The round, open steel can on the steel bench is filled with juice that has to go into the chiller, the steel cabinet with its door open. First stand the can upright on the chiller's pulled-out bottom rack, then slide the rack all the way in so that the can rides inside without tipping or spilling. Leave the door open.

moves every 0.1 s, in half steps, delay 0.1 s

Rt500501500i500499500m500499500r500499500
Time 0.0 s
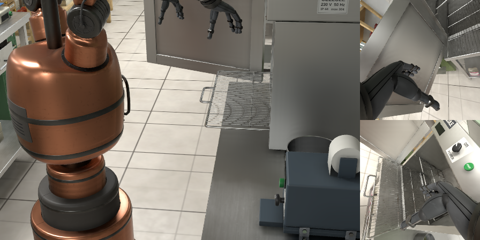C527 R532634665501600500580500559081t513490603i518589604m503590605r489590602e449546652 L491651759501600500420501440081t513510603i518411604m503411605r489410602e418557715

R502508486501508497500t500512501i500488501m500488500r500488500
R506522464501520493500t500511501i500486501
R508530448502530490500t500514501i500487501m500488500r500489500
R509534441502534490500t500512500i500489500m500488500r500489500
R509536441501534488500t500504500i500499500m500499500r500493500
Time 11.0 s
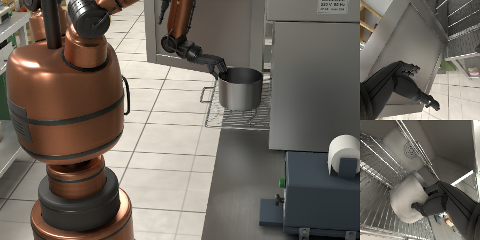C527 R535686696541589480578454457000t513531604i520541604m504541604r490543601e500586690 L491651759501600500420501440081t513510603i518411604m503411605r489410602e418558715

hold
Rt504532482m501490494
hold
Rr500496498
R499500498500502504500t501516494i498494497m501495497r500498499
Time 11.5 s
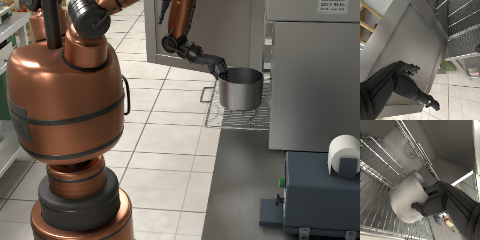C527 R535686696541589479578454458000t513531604i520541604m502541604r490543601e500586691 L491651759501600500420501440081t513510603i518411604m503411605r489410602e418558715

R499502498501502506500t500499500i500501500m501500500r500501500
R498502501500500504500t500498500i501503500m501502500r500503500
Rt500496500i501504500m500504500r500504500
Rt500489500i502513501m500511500r500510500
Rt499486500i500518501m500518501r500513501
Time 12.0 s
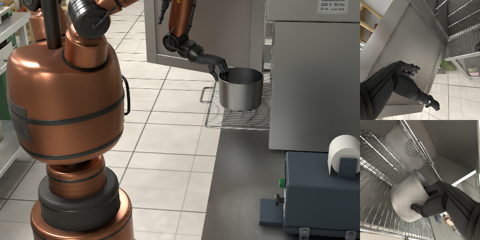C527 R535687696538590479579457457005t513528604i520545604m503544604r490546601e500585690 L491651759501600500420501440081t513510603i518411604m503411605r489410602e418558715

R499484498t499491500i498514501m500514501r500510501
R499460498t499497501m500509501r500509501
R489444505t500501500i498501500
R473438512500498500500i499500500
R447456523500496500500
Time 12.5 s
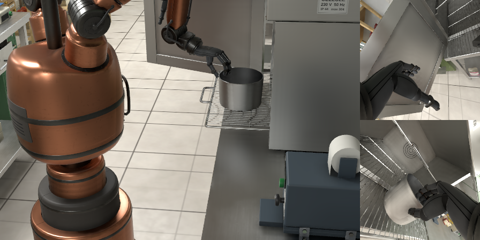C527 R533678697538590479580457458030t513518604i519560605m503561605r490560602e497579688 L491651759501600500420501440081t513510603i518411604m503411605r489410602e418558715

R421486533497494499500
R408508539497492499500
R407520541499490498500e505536566
R422542532499492498500e514562571
R448568521e520586570
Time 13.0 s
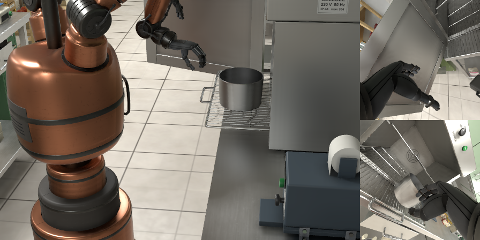C527 R511678706540590481582456464030t513518604i518560605m503561605r490561602e493578698 L491651759501600500420501440081t513510603i518411604m503411605r489410602e418558715

R472586510e521598558
R488594503e519602544
R500588500500498500500e515592528
R505576498
R512554497
